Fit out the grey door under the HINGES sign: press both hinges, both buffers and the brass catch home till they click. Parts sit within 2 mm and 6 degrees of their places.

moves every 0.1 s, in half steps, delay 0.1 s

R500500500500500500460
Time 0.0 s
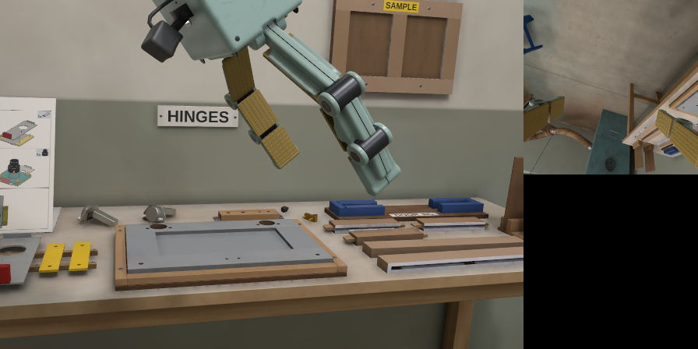C512 R524528385556581518459508591176e451345361

R505492507496494499460
R511482521491484493460
R517478538482470488460
R522482556476456483460
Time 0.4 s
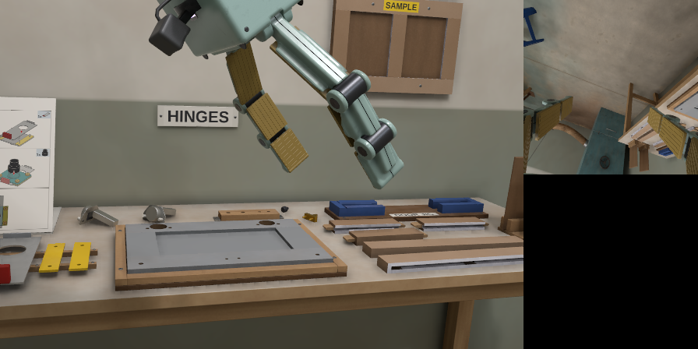C512 R526525389558579519449517584138e449344362

R520490572471450482460
R511496581471446482460
R500500589471446482473
R492504594473446479500
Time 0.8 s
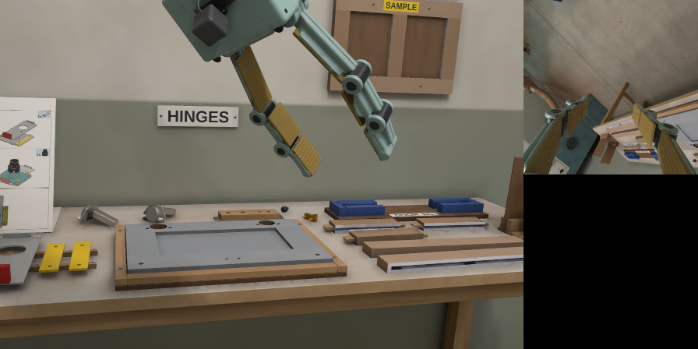C512 R529524406560577525426541553082e449346370

R483510601473446479500
R476512604473446479500
R468514607475444479500
R462518612475444479500
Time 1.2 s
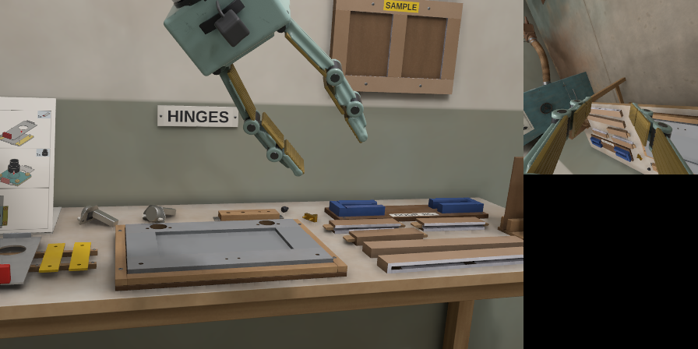C512 R524526428560574532421560511082e448350384

R457522615477444477500
R451524615477446477500
R447526616477446477500
R443528615479446477500
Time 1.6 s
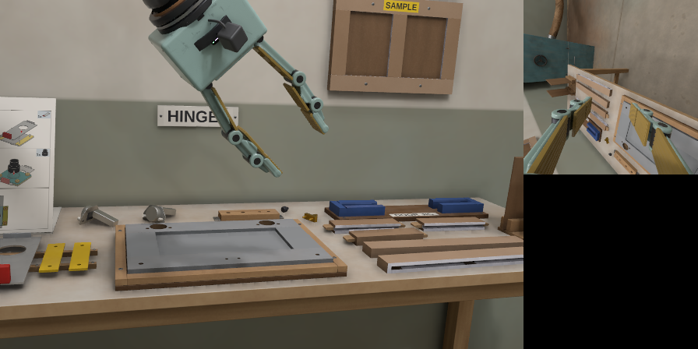C512 R514531452558571541436570470082e446356400

R438528613480446474500
R436530611480446474500
R434532610480448474500
R432534608480450474500
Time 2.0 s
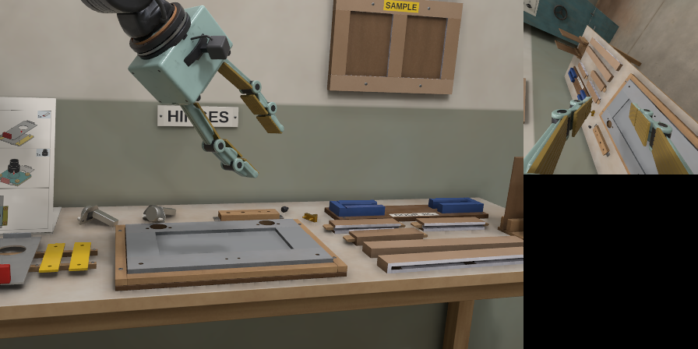C512 R500537476554567550467572439082e442364417

R427536607482450472500
R425536603484450470500
R422540597482450470500
R420542597482450468500
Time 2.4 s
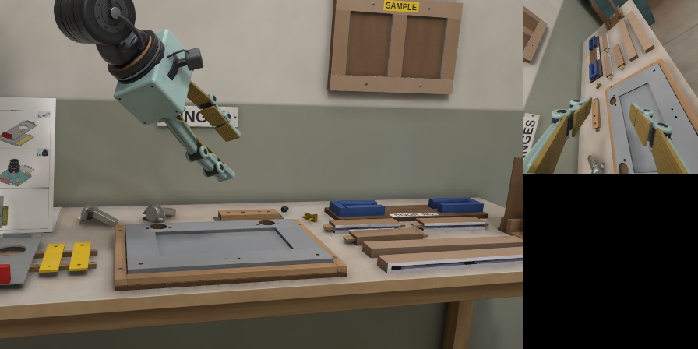C512 R485545497550564558507564423082e435374435

R420542593483452466500
R417546586483452464500
R414548578483450464500
R415550572483452462500
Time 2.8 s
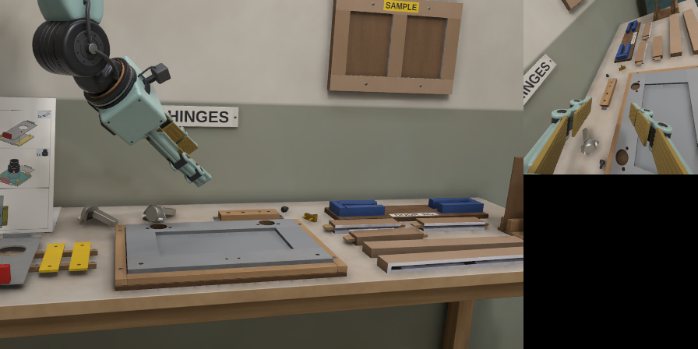C512 R467554516545560566549545425082e425386451

R415550562483452460500
R414552552481454460500
R420554537481456462500
R427558530483460464500
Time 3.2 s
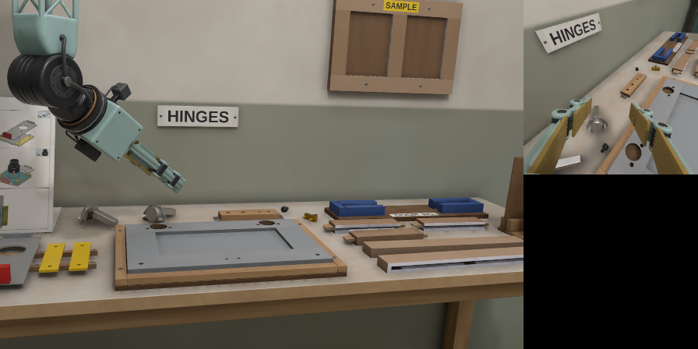C512 R449565527540558571581515443082e415398465

R449556523486470474500
R472548516492482485500
R491530507497492494500
R498516500
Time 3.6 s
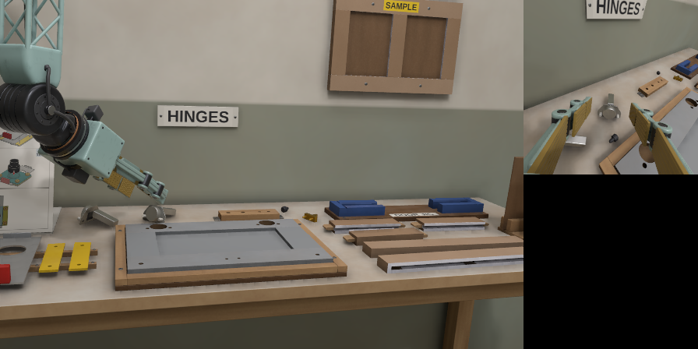C512 R442576531538557573589499455082e411409472

hold
hold
R502500502
R508510511
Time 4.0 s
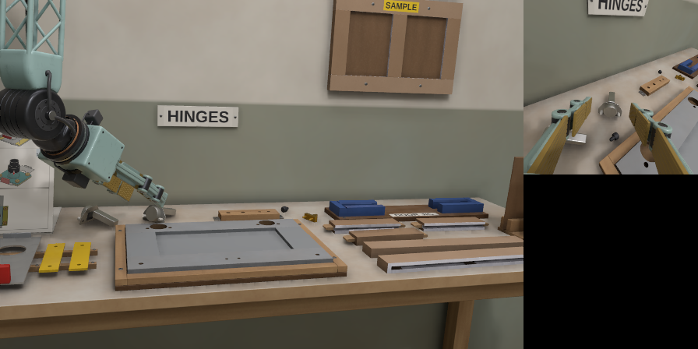C512 R442576531537557573589499455082e411409472

R515522522
R518536528
R513540524
R509536519
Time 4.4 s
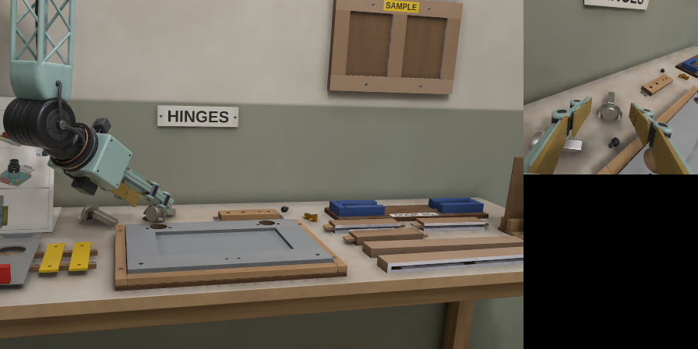C512 R445583536537557573589500455082e414416475

R506528513
R505520507
R503514506
hold
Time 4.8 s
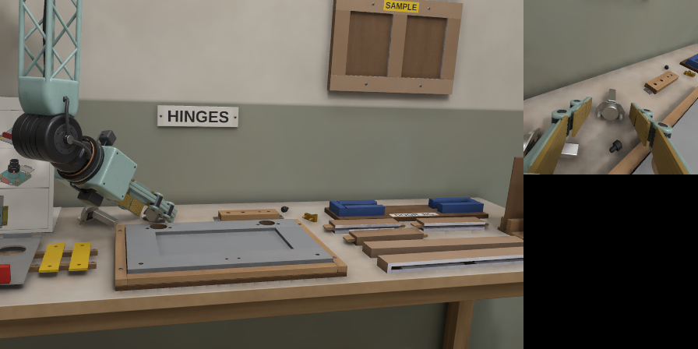C512 R446587538537557573589500455082e415420477

hold
R500500500500500502460
R502500500500500500460
R502500500500500500460
